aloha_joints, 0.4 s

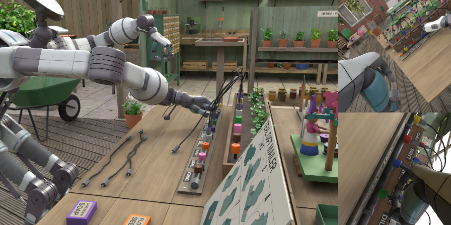R joints 127 11 -116 92 5 -77 31, 913 83 78, 78 -59 -20, 61 80 0, 0, tips 25 43 134, 29 70 136, 9 56 79. L joints 147 101 -92 117 91 -72 7, 564 556 236, -1 0 -100, -98 18 1, 10, tips 24 -37 133, 26 -80 135, 8 -54 93. Torso joints 288. Base. Camera 1030 -1326 499, -21 94 -28, 98 22 -1
[2.573, 1.760, -1.608, 2.044, 1.592, -1.263, 0.117, 0.08, 0.024, -0.037, 0.133, 0.026, -0.080, 0.135, 0.008, -0.054, 0.093, 2.223, 0.187, -2.018, 1.604, 0.089, -1.350, 0.548, 0.00, 0.025, 0.043, 0.134, 0.029, 0.070, 0.136, 0.009, 0.056, 0.079, 0.288, 0.000, 0.000, 0.000]

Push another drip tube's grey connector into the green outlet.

[2.573, 1.760, -1.608, 2.044, 1.593, -1.264, 0.117, 0.08, 0.024, -0.037, 0.133, 0.026, -0.080, 0.135, 0.008, -0.054, 0.093, 2.219, 0.191, -2.017, 1.628, 0.084, -1.371, 0.549, 0.00, 0.030, 0.067, 0.120, 0.033, 0.046, 0.120, 0.009, 0.055, 0.079, 0.288, 0.000, 0.000, 0.000]
